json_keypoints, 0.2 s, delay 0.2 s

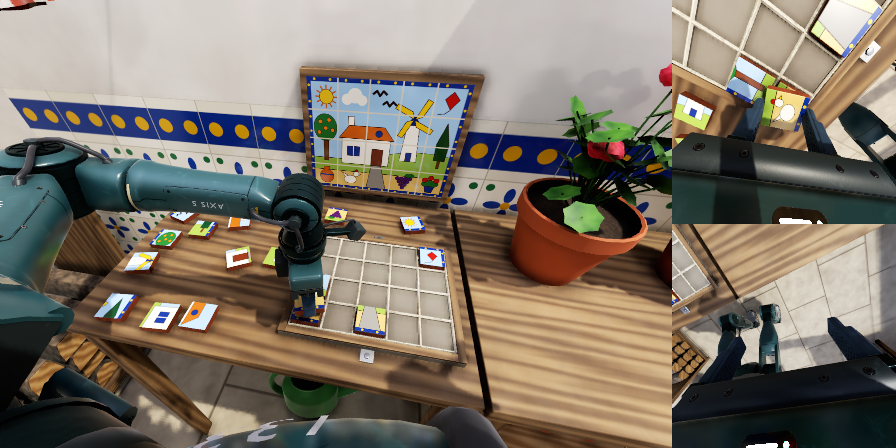R 303 -286 1081, 0 0 -100, 0 -100 0, 110. L 369 189 861, 1 1 -100, -87 -49 -1, 51. Base. Head 22 41. Camera 107 31 1296, 70 28 -66, 37 -93 0
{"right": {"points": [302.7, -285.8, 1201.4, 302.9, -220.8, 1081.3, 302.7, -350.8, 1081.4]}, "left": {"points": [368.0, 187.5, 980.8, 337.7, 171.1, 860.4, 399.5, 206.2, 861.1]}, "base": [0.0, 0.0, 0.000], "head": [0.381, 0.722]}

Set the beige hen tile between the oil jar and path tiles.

{"right": {"points": [302.6, -285.9, 1201.2, 302.8, -220.9, 1081.3, 302.6, -350.9, 1081.2]}, "left": {"points": [373.3, 133.3, 972.2, 343.8, 127.0, 851.8, 405.6, 140.2, 852.5]}, "base": [-0.2, 0.1, 0.000]}
